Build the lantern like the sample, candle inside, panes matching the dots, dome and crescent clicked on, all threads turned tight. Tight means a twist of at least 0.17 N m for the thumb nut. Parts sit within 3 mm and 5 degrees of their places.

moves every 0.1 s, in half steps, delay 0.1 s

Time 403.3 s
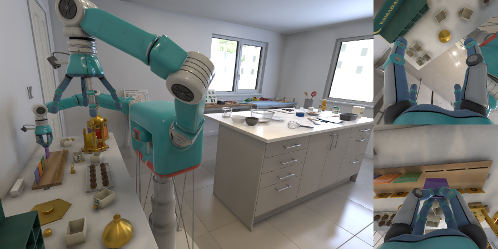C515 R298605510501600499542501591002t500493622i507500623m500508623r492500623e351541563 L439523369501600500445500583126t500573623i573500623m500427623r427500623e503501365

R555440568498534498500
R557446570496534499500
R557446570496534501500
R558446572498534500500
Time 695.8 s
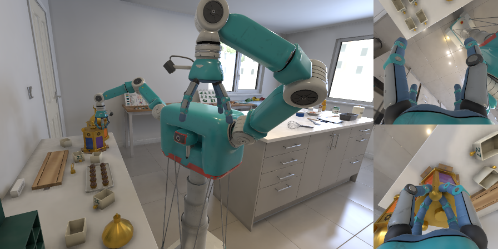C515 R350600576500600500413500450023t500481623i518500624m500518623r482500623e419524584 L512523365501600501429500570126t500573623i573500623m500427623r427500623e575502374

R502498502500448500500t500496500i506500500m500505500r495500500
R502498502500426500500t500496500i505500500r496500500
R502498502500406498500
R500498500500398498500t500499500m500502500e501510506
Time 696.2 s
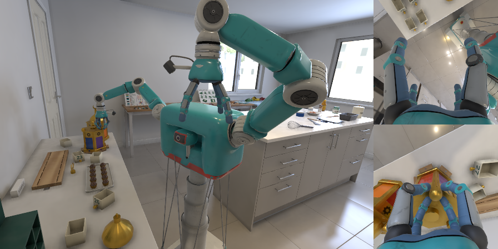C515 R350600576500600500452500412032t500477623i523500623m500522623r478500623e419524584 L512523365501600501429500570126t500573623i573500623m500427623r427500623e575502374

R500498500500396500500
R500498500500396500500
R502498502500396498500
R502498500500394498500
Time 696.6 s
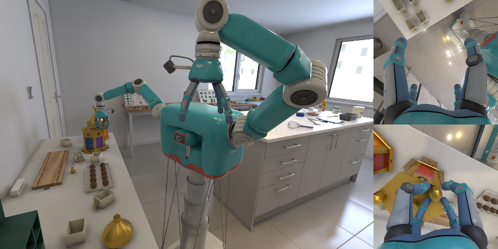C515 R350600576500600500528500404033t500477623i523500623m500523623r477500623e419525585 L512523365501600501429500570126t500573623i573500623m500427623r427500623e575502374

R500498500500396498500
R500496502500396500500
R500496502498396500500
R502498502500396498500
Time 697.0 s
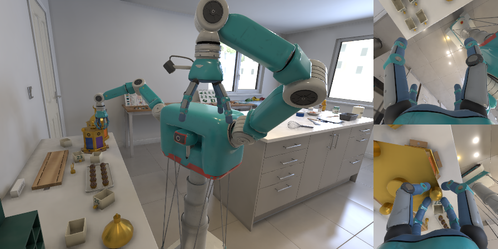C515 R350600576500600500588500453033t500477623i523500623m500523623r477500623e419525585 L512523365501600501429500570126t500573623i573500623m500427623r427500623e575502374

R502498500500396498500
R500498500500396500500
R500498500498396500500e503508508
R500496500498394500500
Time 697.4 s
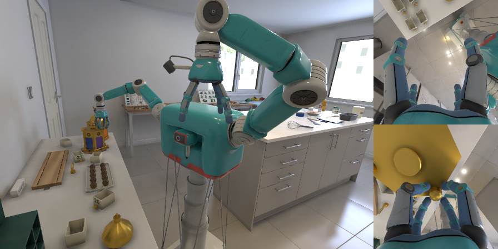C515 R350600576500600500596500529033t500477623i523500623m500523623r477500623e419526586 L512523365501600501429500570126t500573623i573500623m500427623r427500623e575502374

R500498500500394500500
R502498502502396498500
R502496502500396498500
R500498502498396498500
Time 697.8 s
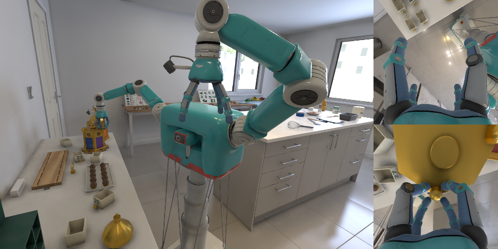C515 R350600576500600500546500589033t500477623i523500623m500523623r477500623e419527586 L512523365501600501429500570126t500573623i573500623m500427623r427500623e575502374

R500498502498396500500
R500498500500396500500
R502496500500396500500
R502498500500396498500
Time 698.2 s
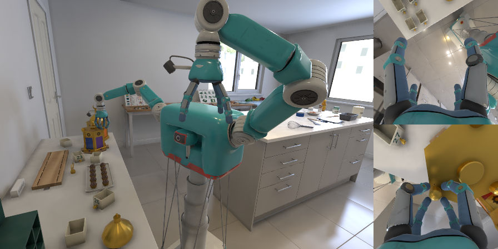C515 R350600576500600500469500595033t500477623i523500623m500523623r477500623e420527586 L512523365501600501429500570126t500573623i573500623m500427623r427500623e575502374

R500498502500396498500
R500498500500396498500
R500498500500396500500e501508506
R500498502498396500500
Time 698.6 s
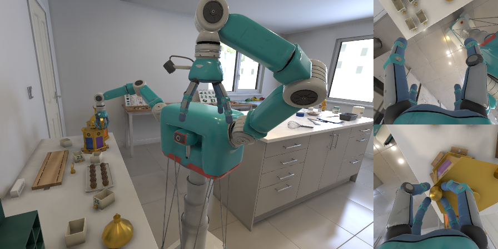C515 R350600576500600501411500545033t500477623i523500623m500523623r477500623e420528587 L512523365501600501429500570126t500573623i573500623m500427623r427500623e575502374

R500496502498402498500
R502496502500440500500
R502498498500478500500
R500498500
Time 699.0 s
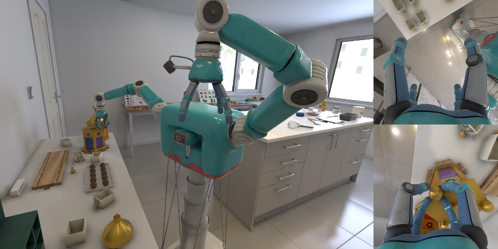C515 R350599576500600500400500499033t500477623i523500623m500523623r477500623e420528587 L512523365501600501429500570126t500573623i573500623m500427623r427500623e576502374

hold
R500498502500502500500t500503500i495500500m500496500r504500500
R502498502500504500500t500504500
R502498500500506500500t500504500i494500500m500496500r504500500
